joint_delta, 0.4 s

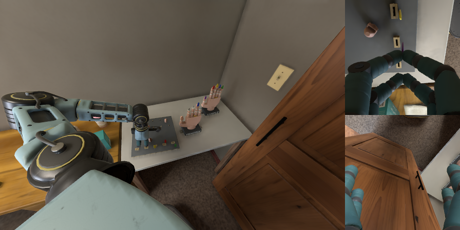R joints 160 25 -126 69 -34 115 126, 397 -189 605, 0 0 -100, 0 100 0, 112, tips 19 -66 131, 19 66 131, -19 66 131, -19 -66 131. L joints 88 100 -115 132 -110 77 -96, 272 389 93, -9 9 -99, -68 -74 0, 0, tips 19 6 130, 19 -6 130, -19 -4 130, -19 6 130. Torso joints 710. Base. Head 39 46. Camera 114 52 652, 54 44 -71, 63 -78 0

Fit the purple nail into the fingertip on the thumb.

R501502500504500499501500 L555316590380635588547500t500486493i500521488m500521487r500479488 T501 B500500500 E499500
